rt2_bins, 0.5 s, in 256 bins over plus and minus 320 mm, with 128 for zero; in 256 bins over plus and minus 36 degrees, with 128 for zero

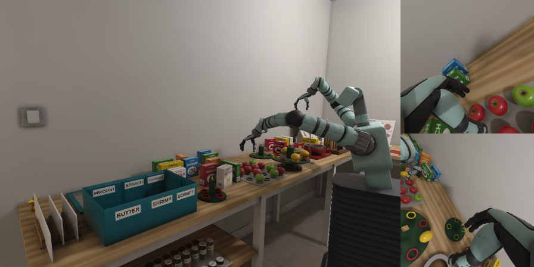R 452 -198 413, 0 0 -100, 100 0 0, 55, tips 13 5 104, 18 73 105, 3 73 105. L 695 155 146, 0 0 -100, -99 -12 0, 62, tips 13 -2 104, 18 -77 105, 3 -77 105. Base. Camera 103 1594 479, 56 -82 -15, -83 -56 1

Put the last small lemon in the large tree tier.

0 128 128 128 128 128 128 77 128 128 128 128 128 128 128 128 128 148 166 115 127 127 200 57 128 128 128 128 128 128 128 128 128 128 128 128
